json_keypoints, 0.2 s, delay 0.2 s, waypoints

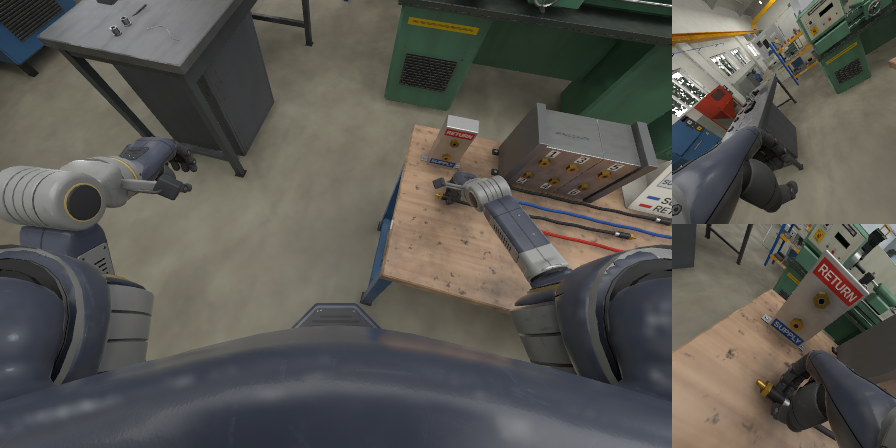R 499 -362 875, 0 0 -100, 96 -27 0, 15, tips 15 29 125, 21 60 126, 4 58 125, -13 54 122, -28 54 110. L 384 298 1152, 20 -1 -98, -98 0 -20, 25, tips 15 -27 124, 21 -67 125, 5 -67 125, -12 -68 121, -27 -70 109. Base. Head 0 66. Camera 91 0 1576, 41 0 -91, 0 -100 0
{"right": {"points": [499.2, -362.0, 995.4, 482.6, -357.5, 875.4, 515.8, -366.9, 875.4], "thumb": [14.8, 29.2, 125.2], "index": [20.6, 59.8, 125.5], "middle": [4.0, 57.6, 125.1], "ring": [-13.3, 53.8, 122.5], "little": [-27.8, 53.9, 109.7]}, "left": {"points": [359.8, 298.8, 1269.5, 362.2, 298.3, 1147.4, 406.7, 298.1, 1156.7], "thumb": [14.7, -26.7, 124.1], "index": [21.0, -67.4, 125.4], "middle": [4.6, -66.9, 125.0], "ring": [-12.3, -67.9, 121.3], "little": [-27.3, -69.7, 108.8]}, "base": [0.0, 0.0, 0.000], "head": [0.000, 1.150]}

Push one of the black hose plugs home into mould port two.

{"right": {"points": [499.1, -362.0, 993.2, 489.5, -359.5, 873.2, 508.8, -365.0, 873.2], "thumb": [17.9, 57.3, 115.1], "index": [20.7, 47.7, 120.5], "middle": [4.0, 50.4, 121.8], "ring": [-13.0, 52.0, 121.9], "little": [-27.7, 54.7, 108.7]}, "left": {"points": [359.7, 298.4, 1269.9, 362.2, 297.3, 1147.9, 406.0, 297.4, 1157.0], "thumb": [14.7, -26.6, 124.2], "index": [20.9, -67.5, 125.4], "ring": [-12.8, -67.5, 121.4], "little": [-27.1, -69.0, 109.6]}, "base": [-0.5, -0.6, -0.001], "head": [0.001, 1.149]}
